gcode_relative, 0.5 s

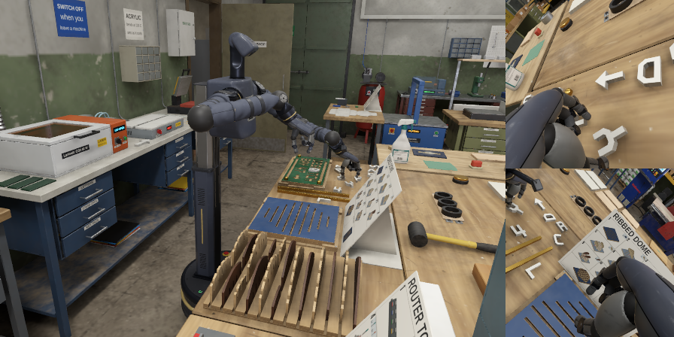R 426 -291 271, 0 0 -100, 96 29 0, 19, tips 15 23 125, 15 71 125, 6 44 74, -10 40 66, -21 39 59. L 619 109 50, 2 1 -100, -89 -45 -2, 38, tips 15 -10 124, 15 -83 125, 6 -44 74, -10 -40 66, -21 -39 60. Base. Camera 620 -1650 653, -27 91 -32, 96 29 2

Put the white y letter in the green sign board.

T1 G91 G1 X0.0 Y0.0 Z0.0 A0.0 B0.0 C0.0 S19.6
T2 G91 G1 X0.9 Y-1.0 Z-8.5 A0.1 B0.2 C0.2 S29.7
T2 M100 (thumb) -0.1 -6.0 0.0
T2 M100 (index) 0.0 5.3 0.0
